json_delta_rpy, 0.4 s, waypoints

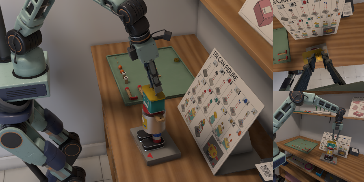R 473 -414 287, 25 3 -97, 15 -99 1, 25. Base. Camera 222 -1551 1012, 14 83 -54, 98 -18 -4

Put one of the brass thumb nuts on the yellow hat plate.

{"arm": {"position": {"x": -0.1, "y": 0.1, "z": -10.1}, "grip": 0.00}, "base": {"forward": -0.1, "left": 0.1, "turn_left": 0.0}}
